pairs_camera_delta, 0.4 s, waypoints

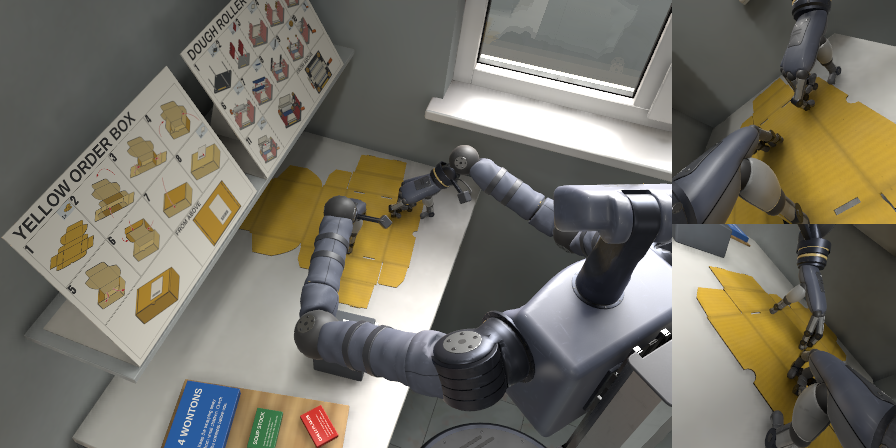R 194 -16 1708, -10 65 75, -99 3 -16, 32, tips 18 14 108, 16 78 108, 6 44 75, -10 40 66, -21 39 60. L 50 21 1659, 0 63 77, -26 75 -61, 96, tips 14 12 123, 21 -106 124, 4 -109 124, -13 -107 122, -28 -104 102. Base. Camera 1286, 0 -65 -76

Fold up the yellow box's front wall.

R: position x=-8 y=-3 z=+1 rotation rx=-0.5 ry=+0.5 rz=-0.3 grip=-3 thumb thumb_x=-3 thumb_y=+3 thumb_z=-1 index index_x=+0 index_y=+1 index_z=+0 middle middle_x=+0 middle_y=+0 middle_z=+0 ring ring_x=-1 ring_y=+0 ring_z=+0 little little_x=+0 little_y=+0 little_z=+0 | L: position x=-4 y=+21 z=+18 rotation rx=-3.0 ry=-0.1 rz=-0.1 thumb thumb_x=+3 thumb_y=+0 thumb_z=+0 index index_x=+0 index_y=+0 index_z=+0 middle middle_x=-1 middle_y=+6 middle_z=+4 ring ring_x=+0 ring_y=+0 ring_z=+0
